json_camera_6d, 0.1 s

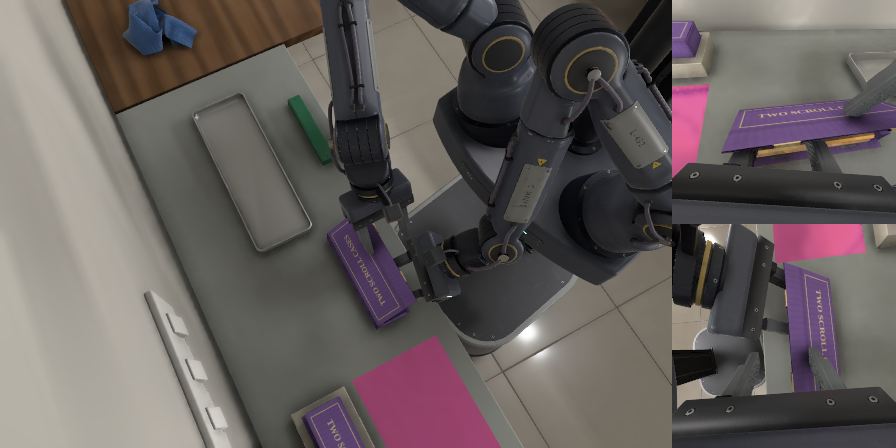R 87 23 994, 22 66 72, -88 45 -13, 60. L 93 112 1012, -75 41 51, -26 -90 34, 52. Base. Camera 1021, 0 -36 -93
{"right": {"position": [0.087, 0.023, 0.994], "rotation": [0.409, 0.609, -0.679, -0.885, 0.447, -0.132], "gripper": 0.060}, "left": {"position": [0.093, 0.112, 1.012], "rotation": [-0.606, -0.127, -0.785, -0.257, -0.903, 0.345], "gripper": 0.052}, "base": [0.000, 0.000, 0.000]}

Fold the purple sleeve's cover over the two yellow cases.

{"right": {"position": [0.088, 0.023, 0.996], "rotation": [0.407, 0.611, -0.679, -0.885, 0.449, -0.127], "gripper": 0.060}, "left": {"position": [0.094, 0.114, 1.016], "rotation": [-0.621, -0.122, -0.774, -0.258, -0.901, 0.349], "gripper": 0.052}, "base": [0.000, 0.000, 0.000]}
